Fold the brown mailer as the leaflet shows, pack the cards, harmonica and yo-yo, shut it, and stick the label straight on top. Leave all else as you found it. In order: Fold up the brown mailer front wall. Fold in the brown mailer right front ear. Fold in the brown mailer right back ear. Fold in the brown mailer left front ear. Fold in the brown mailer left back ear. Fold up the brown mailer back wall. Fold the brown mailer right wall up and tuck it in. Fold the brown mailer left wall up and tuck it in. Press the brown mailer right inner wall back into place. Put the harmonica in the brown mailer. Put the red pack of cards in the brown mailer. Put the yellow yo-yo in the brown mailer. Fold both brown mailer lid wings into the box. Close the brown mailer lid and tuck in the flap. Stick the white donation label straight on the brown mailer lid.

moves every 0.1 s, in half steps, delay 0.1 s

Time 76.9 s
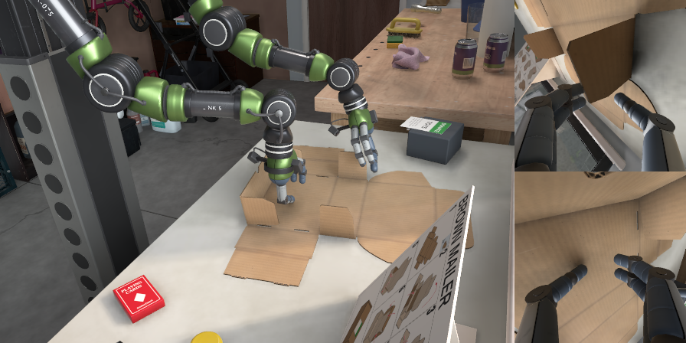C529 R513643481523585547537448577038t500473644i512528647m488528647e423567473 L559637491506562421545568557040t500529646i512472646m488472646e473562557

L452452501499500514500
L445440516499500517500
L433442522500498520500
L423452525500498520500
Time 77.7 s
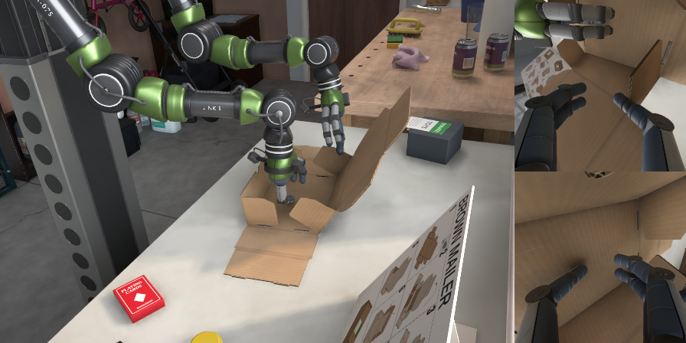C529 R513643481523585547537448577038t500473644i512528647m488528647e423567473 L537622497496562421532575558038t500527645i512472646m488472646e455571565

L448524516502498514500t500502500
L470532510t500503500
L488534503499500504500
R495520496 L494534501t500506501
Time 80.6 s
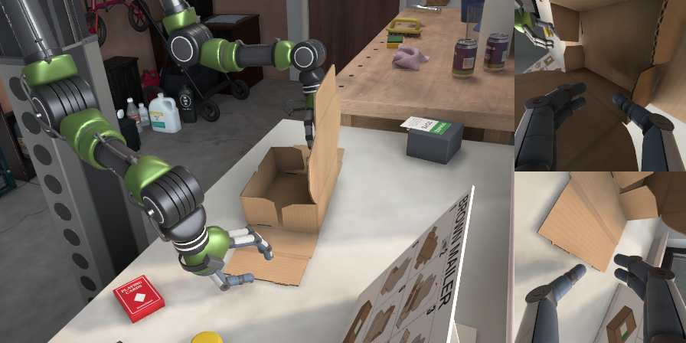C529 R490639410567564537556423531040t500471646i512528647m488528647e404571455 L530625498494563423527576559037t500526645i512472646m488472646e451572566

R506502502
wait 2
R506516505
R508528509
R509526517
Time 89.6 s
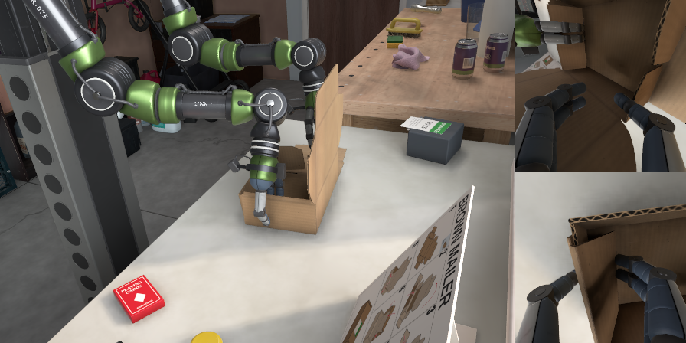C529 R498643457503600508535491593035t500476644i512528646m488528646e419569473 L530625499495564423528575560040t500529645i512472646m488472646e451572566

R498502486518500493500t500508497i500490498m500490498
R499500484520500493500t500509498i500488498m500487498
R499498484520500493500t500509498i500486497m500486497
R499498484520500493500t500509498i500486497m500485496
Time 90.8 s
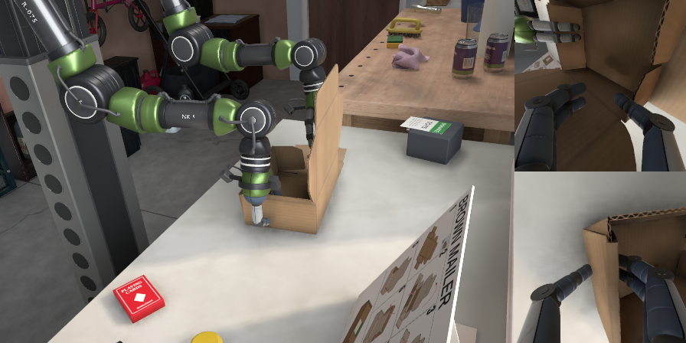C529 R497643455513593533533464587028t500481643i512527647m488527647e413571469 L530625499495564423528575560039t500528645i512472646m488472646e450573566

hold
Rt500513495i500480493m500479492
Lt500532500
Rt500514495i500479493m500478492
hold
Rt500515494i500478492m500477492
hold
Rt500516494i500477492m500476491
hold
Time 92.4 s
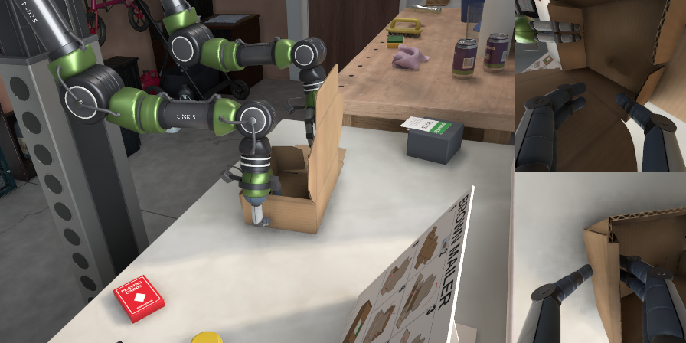C529 R497643455513593533533464587027t500482643i512526646m488526646e413571469 L530624499494564423527575560046t500535646i512472646m488472646e450573566

L490484503491484528500t500529495
R496496495500500500500 L483492509491478536500t500515496
L483488510491474538500t500493501
Rt500514495i500481493m500480493 L483486510493476540500t500475503
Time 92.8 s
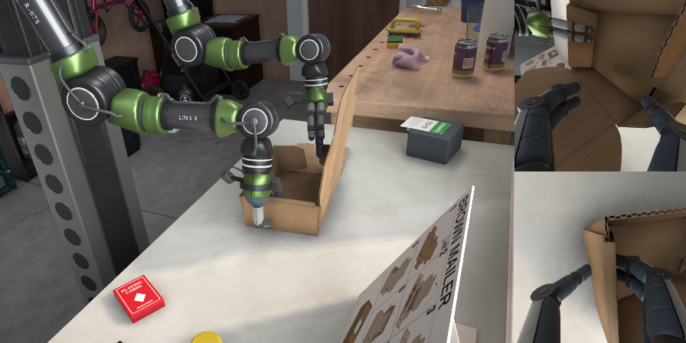C529 R497643454513594533533465588027t500481643i512524646m488525646e412571469 L529621500492559420506581559085t500566643i512464646m488464646e452572567

Rt500509498i500486495m500485495 L486488509494476538500t500473503
Rt500510497 L487492508494476538500t500481501
Rm500486495 L487494508494476538500
Ri500487496 L485498506494476541500t500496500
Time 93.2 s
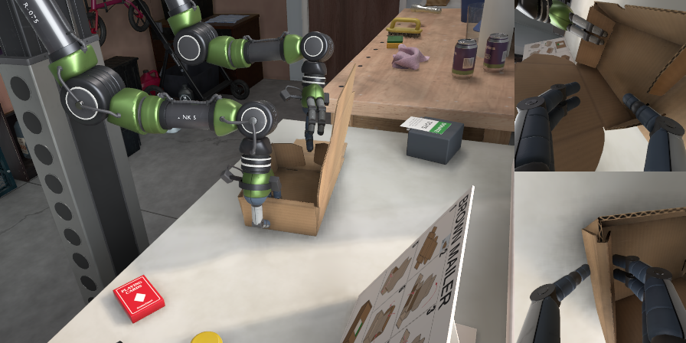C529 R497643454513594533533465588028t500479644i512524646m488524646e412571469 L527619501491555417483581555060t500541646i512463646m488464646e453572567

L485500506493476540500
L484502505493476540500
L484504505494476538500
L485504506494476538500
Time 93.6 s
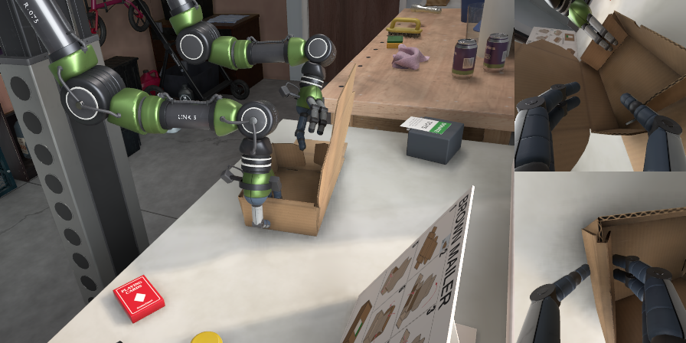C529 R497643454513594533533465588028t500479644i512524646m488524646e412571469 L524619502492548413453575546058t500538646i512463646m488464646e455572568

L488506506493478540500
L491506506491478538500
L494508505491478538500
L496508505493478540500
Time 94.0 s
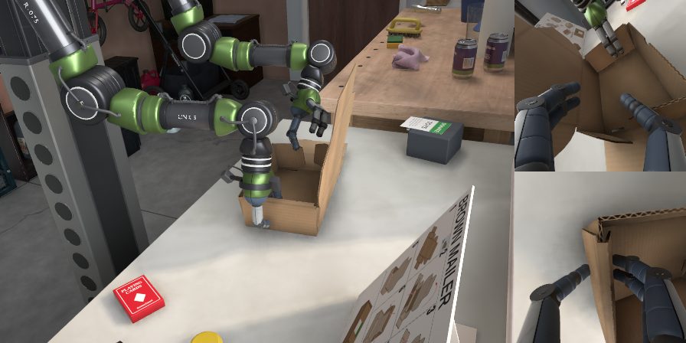C529 R497643454513594533533465588028t500479644i512524646m488524646e412571469 L523620503493543410431564535058t500538646i512463646m488464646e456571569

L499508504493478540500
L500506503493478540500
L500506503493478540500
L502506504493478540500
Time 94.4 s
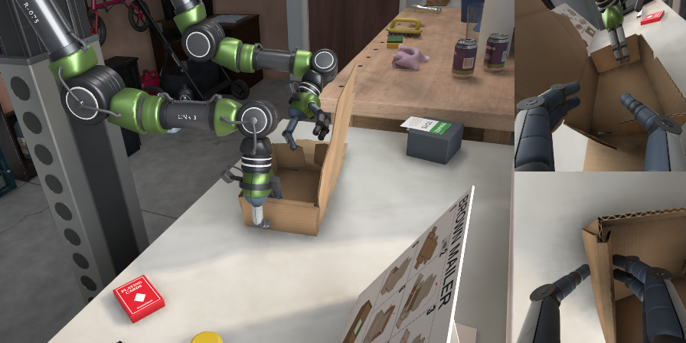C529 R497643454513594533533465588028t500479644i512524646m488524646e412571469 L523621503496537407414546522058t500538646i512463646m488464646e459570570

L502508504493478540500
L502508504491478538500
L502506504492478537500
L500504503495484526500
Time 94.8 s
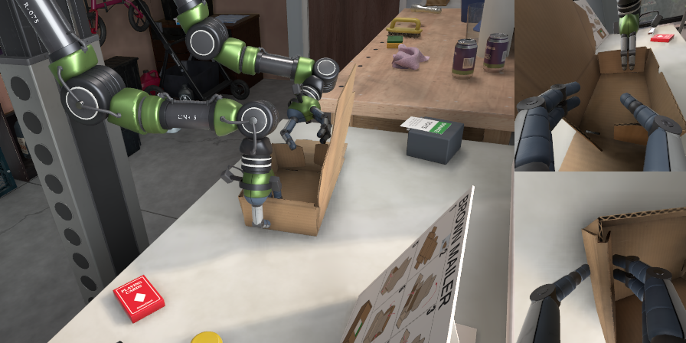C529 R497643454513594533533465588028t500479644i512524646m488524646e412571469 L524623504500532405404526509058t500538646i512463646m488464646e461570570

hold
hold
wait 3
L496498502
L495496504
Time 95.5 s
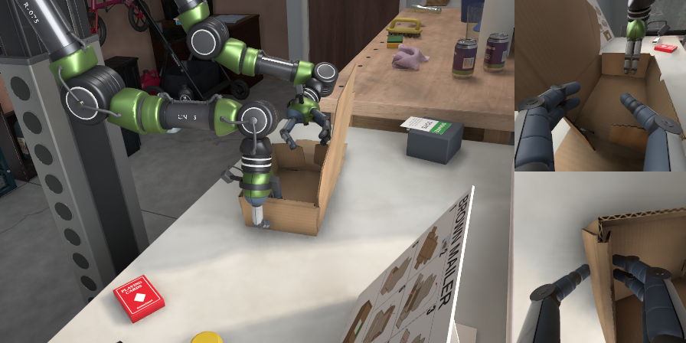C529 R497643454513594533533465588028t500479644i512524646m488524646e412571469 L524623504502531405402520505058t500538646i512463646m488464646e461570570

hold
hold
hold
Rt500510497i500489496m500488496 L502502504500502500500
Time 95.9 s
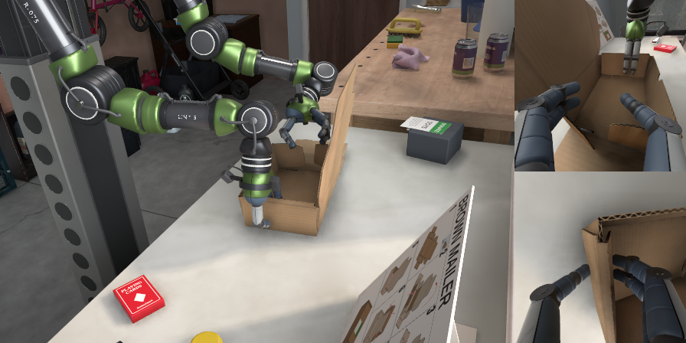C529 R497643454513594533533465588028t500479644i512524646m488524646e412571469 L524622504502531405402520505058t500538646i512463646m488464646e460570571

Rt500504499i500495499m500495499 L505506506
Rt500499500i500501500m500501500 L505512506
Rt500498500i500502500m500502500 L502514504
Rt500497500i500502499m500502499 L499516502
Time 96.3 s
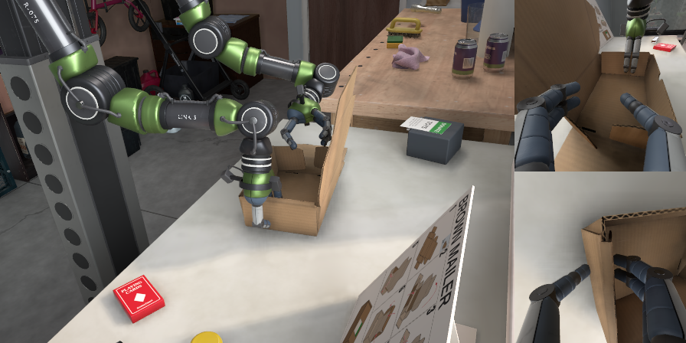C529 R497643455513594533533465588033t500477644i512527647m488527647e412571469 L524624505501531405402520506058t500538646i512463646m488464646e463569571

Rt500496500i500502499m500502499 L497516500
Rt500487501i500509500m500509500 L497516500
R499500502t500486501i500511500m500512500 L497514500
R502498511493502502500t500490501i500511500m500511500 L498512499
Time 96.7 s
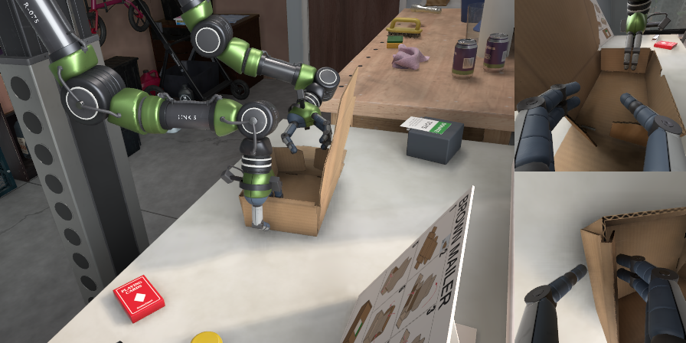C529 R497643454513593533533464587052t500466645i512535646m488535646e412571469 L524627505501531405402520506058t500538646i512463646m488464646e464568570

R505494524490504503500i500508500m500508500 L498512499
R503490522499504502500 L497512500
R500488513512502497500 L497512500
R500488503522500491500i500500501m500500501 L497512500
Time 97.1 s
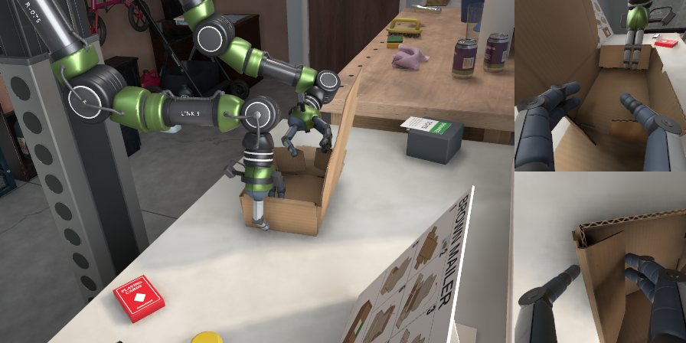C529 R498642458513594532535465587064t500462645i512543646m488543646e413571470 L525629505501531405402520506056t500537646i512463646m488464646e466567570

R498490499526500489500i500497500m500498500 L496514499
R498492499519500492500i500495500m500495500 L494514501t500502500
Rt500501500 L494516501t500500499
R500496503504500498500i500501500m500495500 L492514501t500496499i500503500m500503500
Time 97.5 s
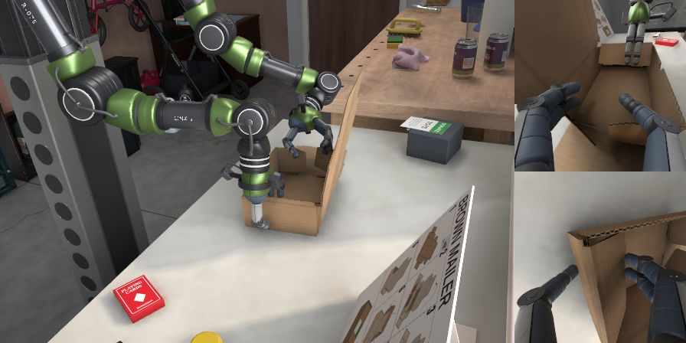C529 R498640458517589543533454583064t500460646i512540647m488541646e411571469 L525630505501532405402520506055t500535645i512463646m488462646e467567570

Rt500507499i500497500m500497500 L489514502t500492499i500506500m500507500
Ri500496500 L484512501t500487498i500512499m500513499
R500500500t500508499 L483512499t500481495i500517497m500520497
L483510499i500516497m500518497
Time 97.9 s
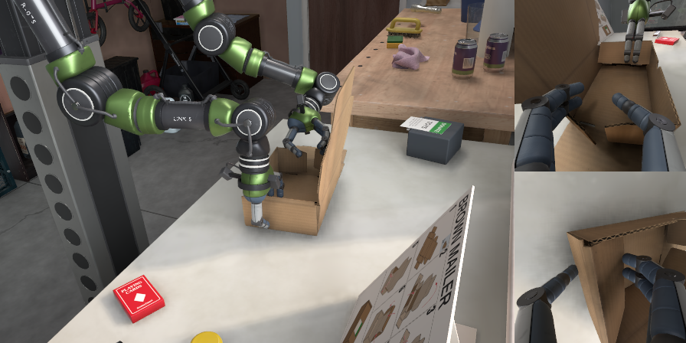C529 R498640458517589543533453582062t500460645i512539647m488540646e411572469 L524630506501532405402520506036t500523643i512472646m488469646e467567570

Ri500498500 L486508499497500500500t500496499i500507499m500510499
L490508500t500506503i500499501m500501501
R500498503 Lt500510504i500494502m500497501
Lt500511503i500493501m500496501
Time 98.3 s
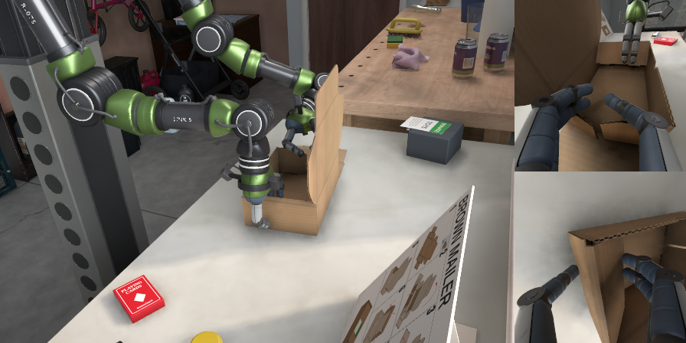C529 R498640457517589543533453582060t500461645i512538647m488539647e411572469 L523631505501532405402520506021t500516642i512480645m488478645e465568570

Lt500510502i500494501m500496501
Lt500510502i500495501m500496501
hold
Lt500508502i500497501m500498501
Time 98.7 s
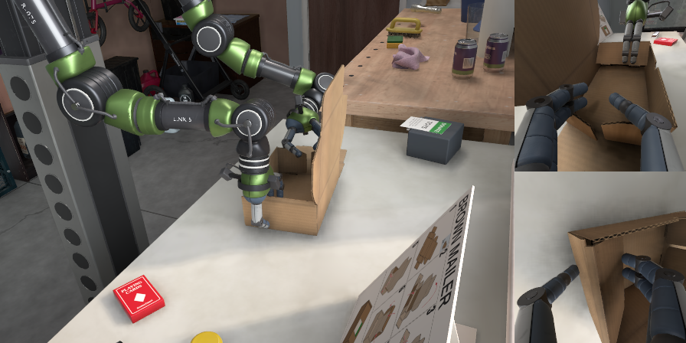C529 R498640457517589543533453582060t500461645i512538647m488539646e411572469 L523630505501532405402520506032t500523644i512473646m488473646e465568570

Lm500498500
L490510503
R502500504493500502500 Lt500506501
R503504502485498506500 Li500499500
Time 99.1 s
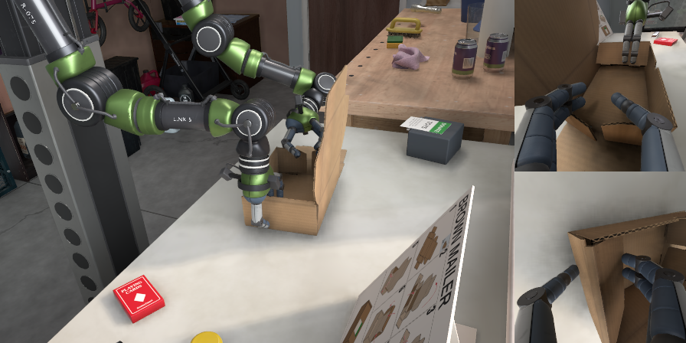C529 R498640457517589542533454583060t500462645i512538647m488539646e411572469 L523630505501532405402520506037t500525645i512472647m488471646e465568570

R505508504477498507500t500505500
R503510502473498509500t500507500i500496500m500496500
R502510501472500511500
R502508501470500513500i500495500m500496500
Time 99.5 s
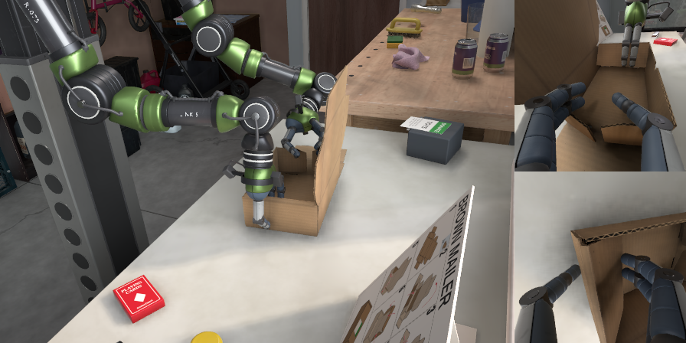C529 R498642457512594532534466588055t500465645i512537647m488537646e413571470 L523630505501532405402520506038t500526645i512471647m488470646e465568570

R500508500469500511500t500507499i500495499m500495499
R500508500469500511500t500507499i500494499m500494499
R498510499473500509500t500508498i500494499m500494499
R498508499476500509500t500508499i500494500m500494500
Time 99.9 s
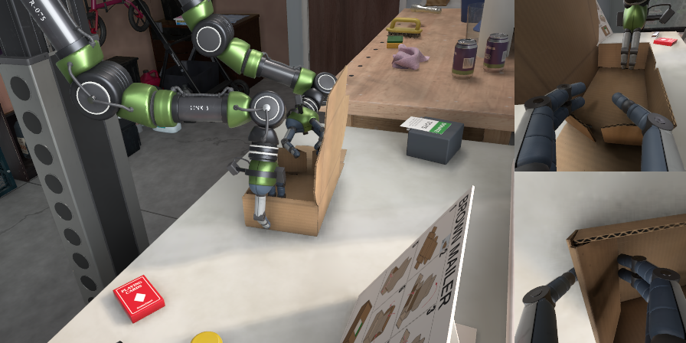C529 R498643457505599513536486592043t500470645i512530646m488531646e417570473 L523630505500532405402520506038t500526645i512471647m488470646e465568570

R498506496t500509499i500494500m500494500
R498502496t500509499i500494500m500494500
R496500495504500498500t500510498i500493499m500493499
R496496492514500495500t500511498i500492499m500493499
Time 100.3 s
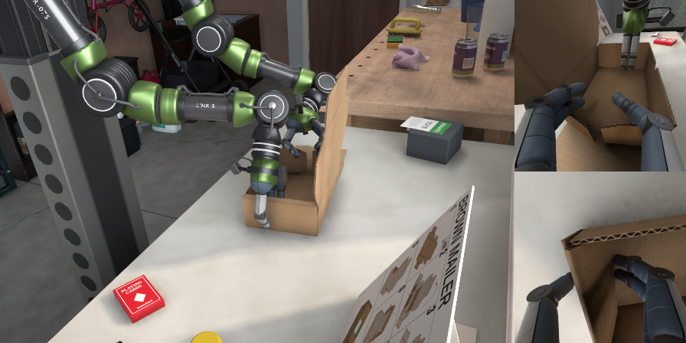C529 R498644456503600506536493593032t500476644i512525646m488526646e418569473 L523630505500532405402520506038t500526645i512471647m488470646e465568570

R496496492519500492500t500512497i500492498m500493499
R496494492522500491500t500512497i500492498m500493499
R496494492522500491500t500512496i500492498m500492498
R496494495522500491500t500512496i500492498m500492498
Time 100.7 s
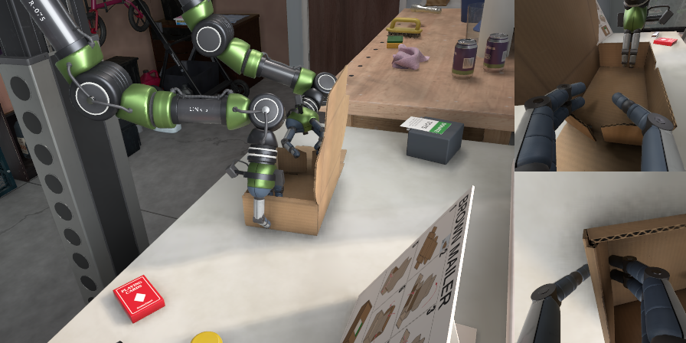C529 R497644454507598518536481591020t500482643i512518645m488519645e415570471 L523630505500532405402520506038t500526645i512471647m488470646e465568570

R496494495522500491500t500512496i500492498m500492498
R498496496520500490500t500511497i500492498m500492498
R498496496519498492500t500512496i500491497m500491497
R498498499515498494500t500512496i500489496m500489496
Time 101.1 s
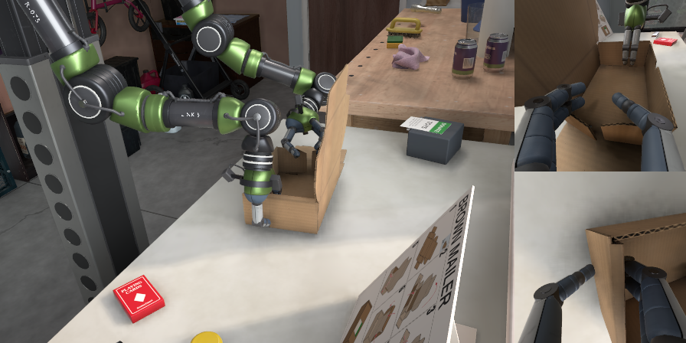C529 R497643453512595529535469589014t500486642i512517645m488518645e413571470 L523630505500532405402520506038t500526645i512471647m488470646e465568570

R498498499511500496500t500512496i500488496m500488496
Rt500512496i500487496m500488496
Rt500512496i500487495m500487496
R500498503t500513496m500487495
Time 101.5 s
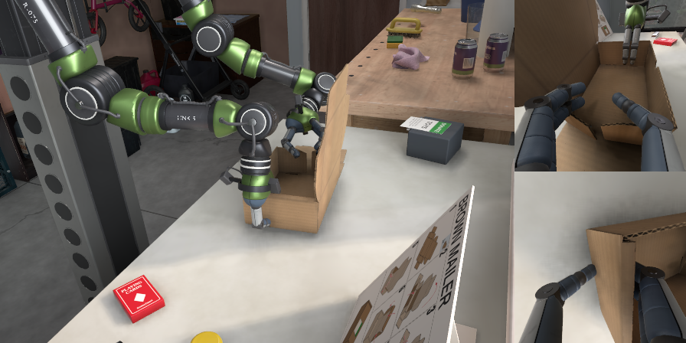C529 R497643453513594532534465587012t500487642i512516645m488516645e412571469 L523630505500532405402520506038t500526645i512471647m488470646e465568570

Rt500514495i500486494m500486494
hold
Rt500515493i500485493m500485493
hold
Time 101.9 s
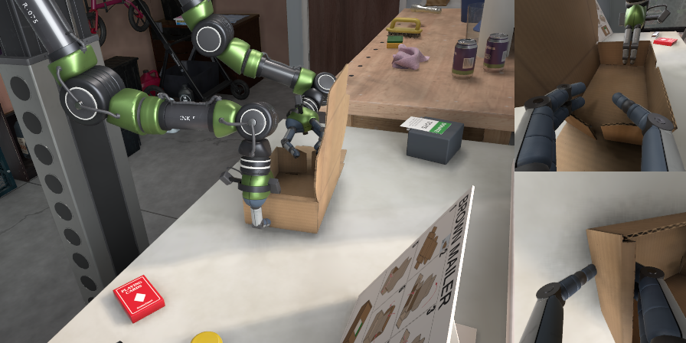C529 R497643453513594532534465587011t500488642i512515645m488516645e412571469 L523630505500532405402520506038t500526645i512471647m488470646e465568570

hold
Rt500516493i500484493m500484493
hold
hold
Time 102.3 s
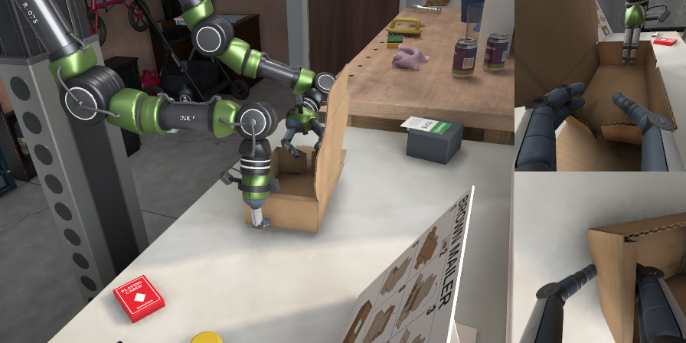C529 R497643453513594532534465587010t500488642i512515645m488515645e412571469 L523630505500532405402520506038t500526645i512471647m488470646e465568570

hold
Rt500510496i500490496m500490496
Rt500502499i500498499m500498499
Rt500499500i500501500m500501500
hold
R500500503497500500500
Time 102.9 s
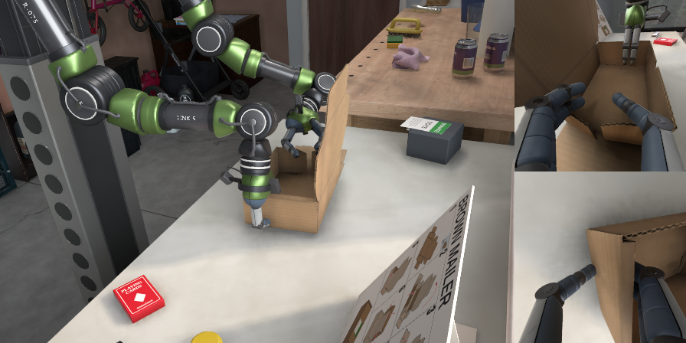C529 R497643453513594533534465587014t500486643i512516646m488517646e412571469 L523630505500532405402520506038t500526645i512471647m488470646e465568570

R501500506485500506500
R503504510472500511500t500503499i500498499
R503508512464500515500t500504499m500498499
R503512512461500515500i500497499m500497499
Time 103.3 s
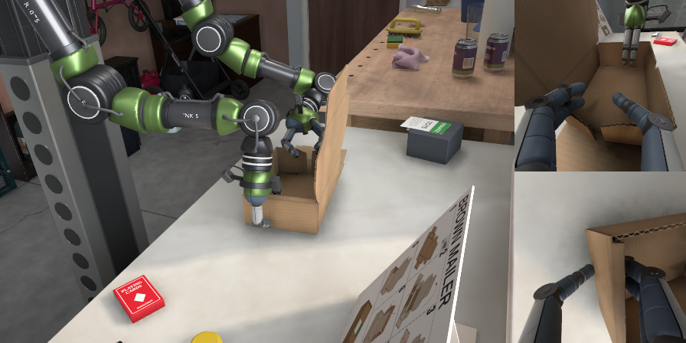C529 R497643454509597523535475590016t500484643i512517645m488518646e415571471 L523630505500532405402520506039t500526645i512471647m488470646e465568570

R503512512461500515500t500506498
R504510511469498511500t500504499m500497500
R502508507t500513495i500491497m500490497
R500506503496500502500t500523489i500484494m500484494
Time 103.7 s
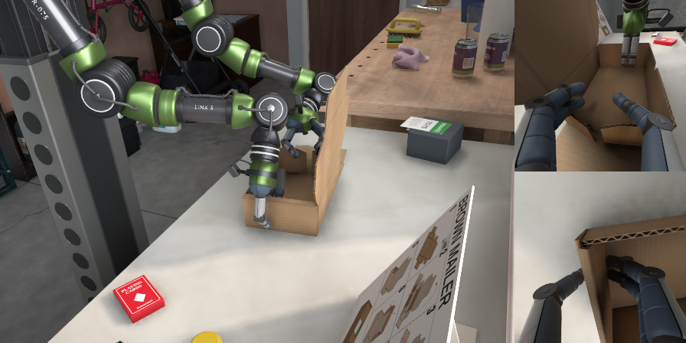C529 R497645454502600504536496593016t500482644i512515645m488516645e419569473 L523630505500532405402520506039t500526645i512471647m488470646e465568570

R498504499507500498500t500524488
R499502502515500494500t500523489
R499498502519500492500
R499498502522500491500t500520491m500488495
